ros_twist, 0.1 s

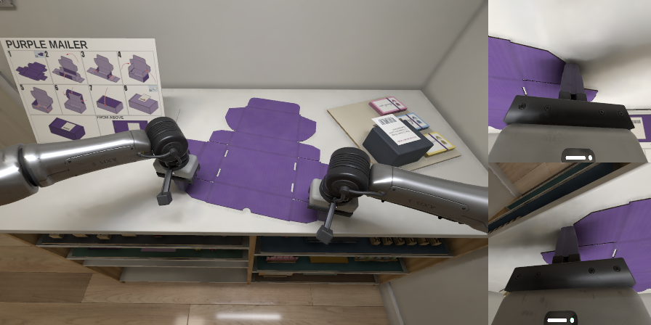R 480 -191 12, 0 0 -100, 23 97 0, 0. L 562 173 12, 1 0 -100, 22 98 1, 0. Base. Head 1 52. Camera 236 1 524, 62 1 -79, 2 -100 0

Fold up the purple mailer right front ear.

right_twist: {linear: {x: -0.044, y: 0.005, z: 0.000}, angular: {x: 0.00, y: -0.01, z: 0.24}}
right_gripper: {position: 0.000}
left_twist: {linear: {x: -0.137, y: 0.020, z: 0.000}, angular: {x: -0.07, y: 0.00, z: 0.25}}
left_gripper: {position: 0.000}
cmd_vel: {linear: {x: 0.000, y: 0.000}, angular: {z: 0.00}}
head: {pan: 0.00, tilt: 0.00}
